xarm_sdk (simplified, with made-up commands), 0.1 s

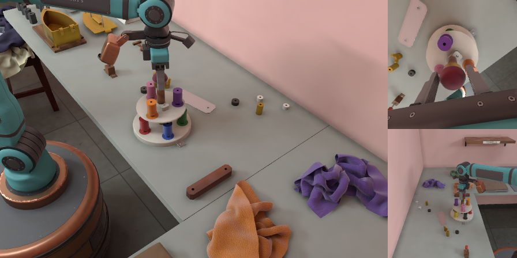R 466 -330 188, 0 0 -100, -46 -89 0, 54. Base. Camera 28 -1089 817, 44 58 -69, 81 -58 3
arm.set_servo_cartesian([466.3, -330.3, 188.1, 179.7, 0.0, -27.5])
arm.set_gripper_position(421)
base.move(0.0, 0.0, 0.0)

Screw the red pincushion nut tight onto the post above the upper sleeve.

arm.set_servo_cartesian([466.5, -330.0, 189.9, 179.8, 0.1, -28.3])
arm.set_gripper_position(529)
base.move(0.0, -0.1, 0.0)
